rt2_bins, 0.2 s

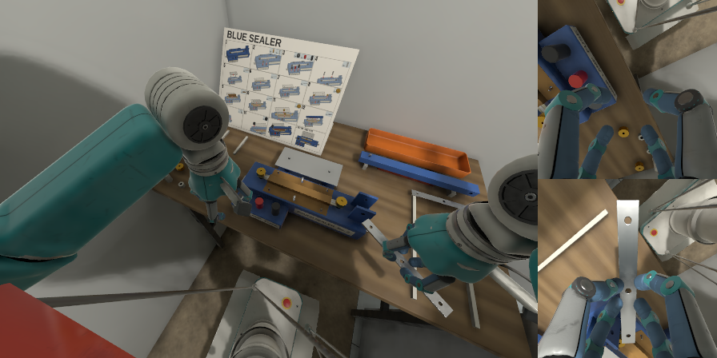R 281 -173 126, 0 -1 -100, -8 100 -1, 20, tips 0 -14 122, 19 0 123, 0 19 123, -16 0 123. L 276 170 123, -1 1 -100, -97 -24 0, 48, tips 0 31 123, 31 0 123, 0 -31 123, -31 0 123. Base. Head 20 55. Camera 142 24 455, 54 20 -82, 34 -94 0

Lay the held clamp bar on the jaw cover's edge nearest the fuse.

0 128 128 128 128 128 128 246 128 128 128 128 128 128 128 128 128 128 128 128 128 128 128 128 128 128 157 128 128 128 128 128 128 128 128 128 128 128 128 128 126 144 128 128
